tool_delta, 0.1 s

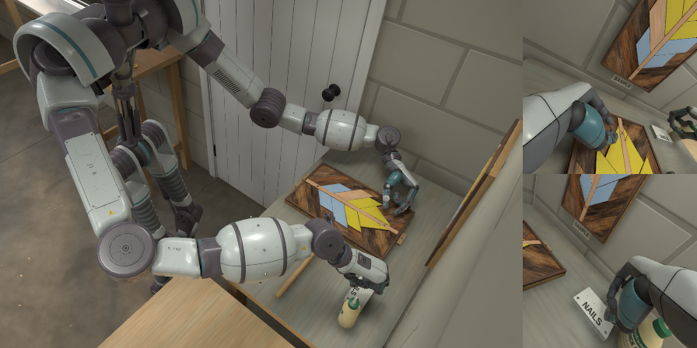R 317 978 501, 15 99 -5, 94 -16 -29, 0, tips 24 49 133, 29 64 136, 9 55 81. L 459 989 793, -49 44 -75, -86 -12 50, 4, tips 22 -41 153, 24 -76 155, 9 -54 93. Base. Camera 1897, 2 73 69, 100 -3 0

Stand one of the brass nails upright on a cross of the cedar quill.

R532507487501501490500t503513494i501488492m500500499 L499500500500500500499t500500500i500499501m500500500 B500500500
